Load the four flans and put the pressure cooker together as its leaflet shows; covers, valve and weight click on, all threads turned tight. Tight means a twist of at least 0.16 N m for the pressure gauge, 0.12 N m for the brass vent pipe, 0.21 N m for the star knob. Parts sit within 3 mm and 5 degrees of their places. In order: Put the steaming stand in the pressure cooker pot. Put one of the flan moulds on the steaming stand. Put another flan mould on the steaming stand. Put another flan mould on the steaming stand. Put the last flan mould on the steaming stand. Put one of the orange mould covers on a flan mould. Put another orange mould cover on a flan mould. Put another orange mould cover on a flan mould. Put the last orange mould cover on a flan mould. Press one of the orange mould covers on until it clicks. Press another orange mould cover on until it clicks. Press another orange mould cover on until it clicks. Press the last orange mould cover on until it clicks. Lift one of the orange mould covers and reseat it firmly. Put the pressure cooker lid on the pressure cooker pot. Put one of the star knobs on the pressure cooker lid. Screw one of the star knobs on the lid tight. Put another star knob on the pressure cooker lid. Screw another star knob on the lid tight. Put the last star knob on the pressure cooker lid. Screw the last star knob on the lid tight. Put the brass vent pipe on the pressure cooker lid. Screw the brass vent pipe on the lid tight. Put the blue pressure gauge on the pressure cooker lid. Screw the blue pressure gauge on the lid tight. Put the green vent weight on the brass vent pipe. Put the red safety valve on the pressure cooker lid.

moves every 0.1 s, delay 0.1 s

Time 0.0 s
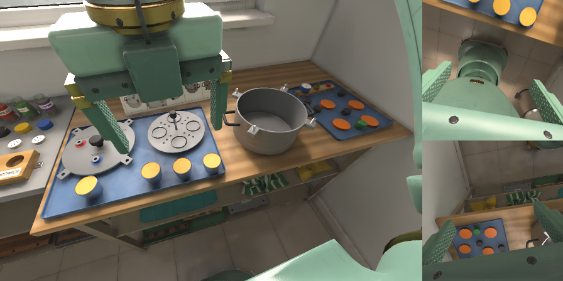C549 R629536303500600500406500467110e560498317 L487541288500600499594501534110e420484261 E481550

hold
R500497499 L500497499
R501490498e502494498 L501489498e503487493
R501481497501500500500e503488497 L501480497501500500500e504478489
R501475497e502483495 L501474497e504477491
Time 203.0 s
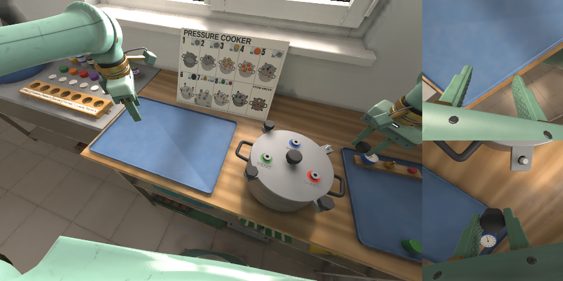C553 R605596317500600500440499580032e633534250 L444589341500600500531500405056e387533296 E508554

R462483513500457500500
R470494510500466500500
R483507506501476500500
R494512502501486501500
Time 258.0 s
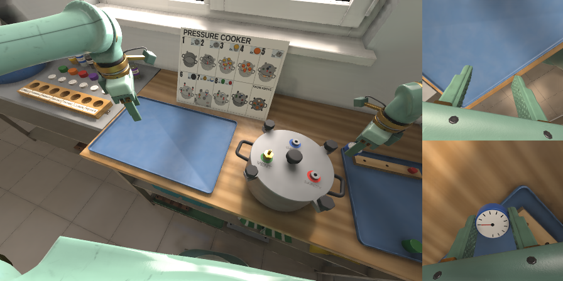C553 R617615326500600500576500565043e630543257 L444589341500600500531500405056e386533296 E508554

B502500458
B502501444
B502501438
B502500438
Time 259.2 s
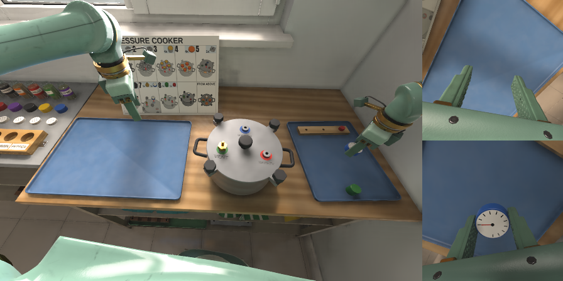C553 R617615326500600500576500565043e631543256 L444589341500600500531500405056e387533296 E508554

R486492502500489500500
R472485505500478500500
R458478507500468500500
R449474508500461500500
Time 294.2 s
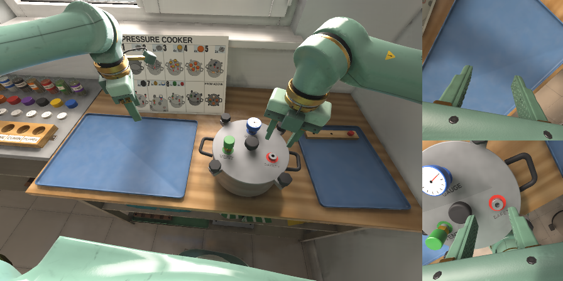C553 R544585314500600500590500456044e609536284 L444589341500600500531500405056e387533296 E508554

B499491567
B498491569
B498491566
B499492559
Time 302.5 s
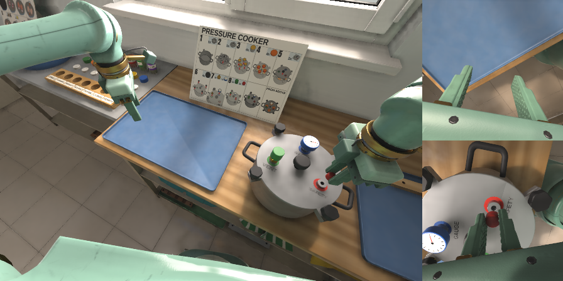C553 R571592292501600500482500402018e632540253 L444589341500600500531500405056e387533296 E508554

hold
hold
hold
R501505499
R503510499
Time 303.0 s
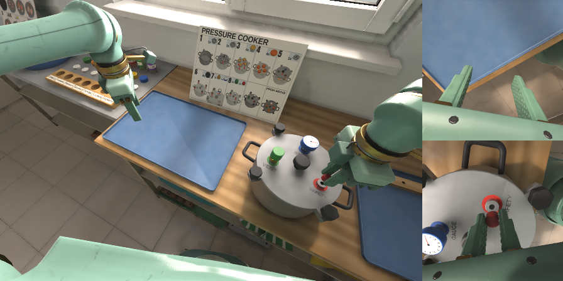C553 R570593292500600500480500402018e632541253 L444589341500600500531500405056e387533296 E508554

R503510499
R501507500
R500505500
R500504500
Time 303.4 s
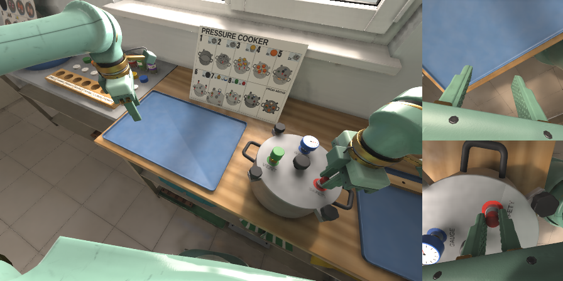C553 R571597292500600500480500402018e632543252 L444589341500600500531500405056e387533296 E508554

R499504500
hold
hold
R499505500
R499507500
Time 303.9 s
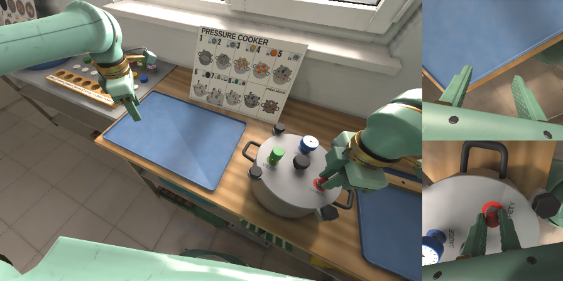C553 R572598292500600500480500402018e632543253 L444589341500600500531500405056e387533297 E508554

R499507500
hold
hold
R499508500
R499511500
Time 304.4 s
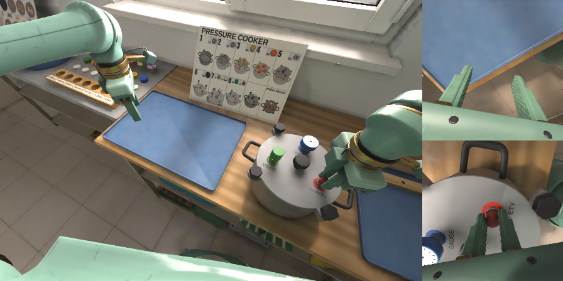C553 R572598292500600500480500402018e632543253 L444589341500600500531500405056e387533297 E508554

R500513500
R499512500
hold
hold
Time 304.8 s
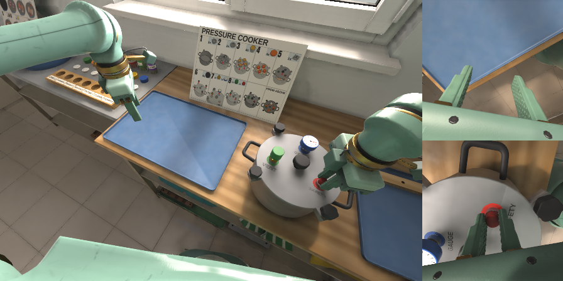C553 R572600292500600501481501402018e632544253 L444589341500600500531500405056e387533297 E508554

hold
hold
R499504500
R499499500
R499498500
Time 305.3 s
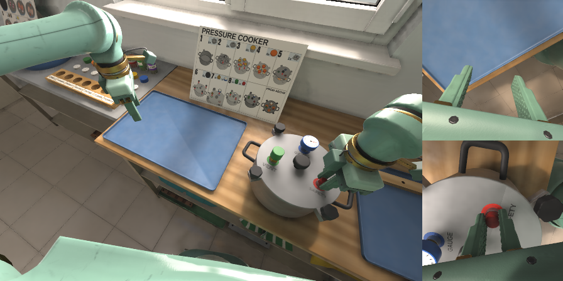C553 R572600292500600500481501402018e632544253 L444589341500600500531500405056e387533297 E508554

hold
hold
hold
R499498500500500500518
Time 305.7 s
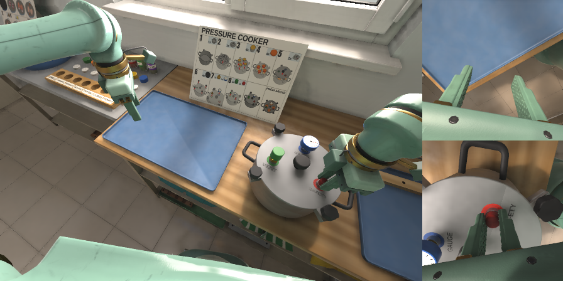C553 R571600292500600500481500402018e632544252 L444588341500600500531500405056e386533296 E508554

hold
hold
hold
R501497500
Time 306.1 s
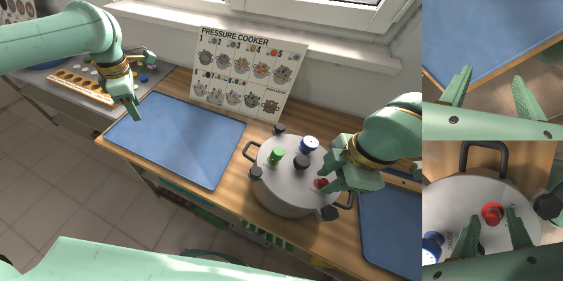C553 R571599292500600500481500402036e632544253 L444589341500600500531500405056e387533296 E508554

R501483500
R503469500
R518464505
R537467510
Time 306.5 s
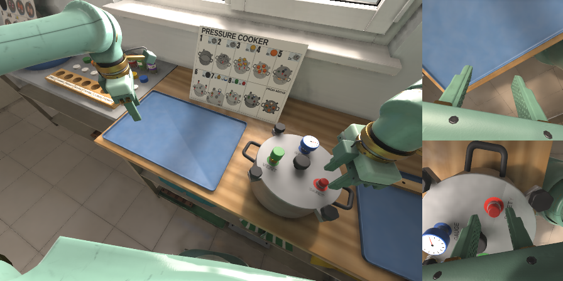C553 R573590292500600500481500402036e633541252 L444589341500600500531500405056e387533296 E508554

R552474514
R558484517
R560494518
R558502517
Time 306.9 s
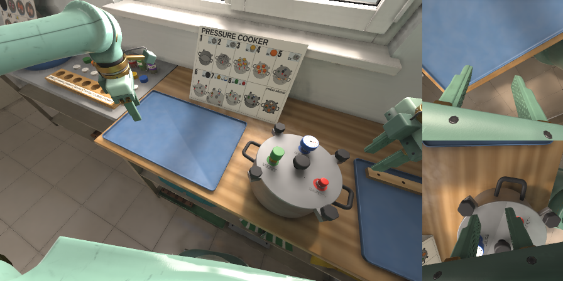C553 R595581299499600500480500402036e636535241 L444589341500600500531500405056e387533296 E508554

R541512511
R523519506
R510515502
hold
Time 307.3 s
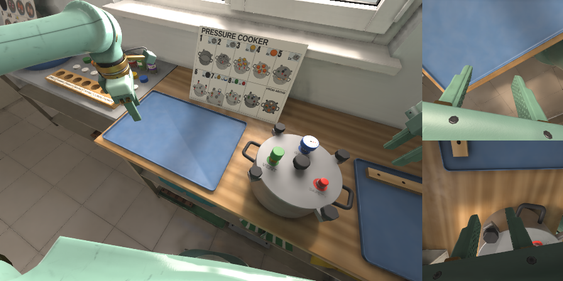C553 R610586303499600499480499402036e637536236 L444589341500600500531500405056e387533296 E508554

hold
hold
hold
hold
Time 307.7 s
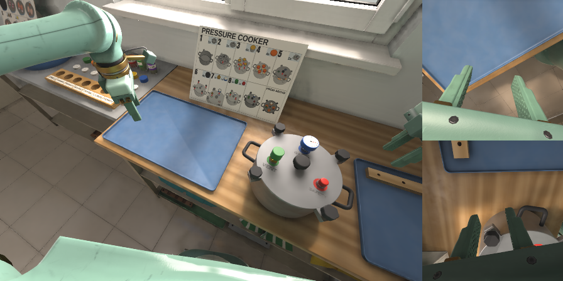C553 R610586303500600500480500402036e637536236 L444589341500600500531500405056e387533296 E508554

hold
hold
hold
hold
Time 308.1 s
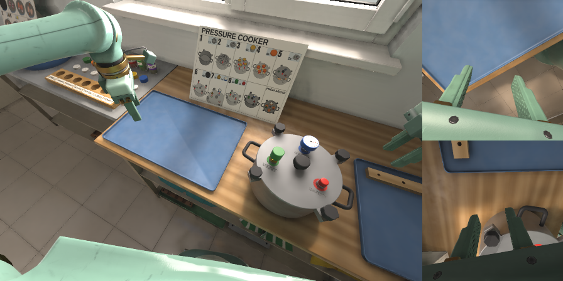C553 R610586303500600500480500402036e637536236 L444589341500600500531500405056e387533296 E508554

hold
hold
hold
hold
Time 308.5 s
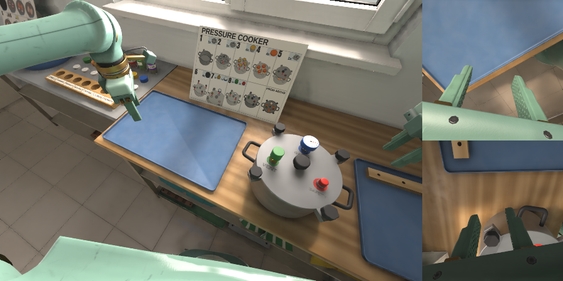C553 R610586303500600500480500402036e637536236 L444589341500600500531500405056e387533296 E508554

done
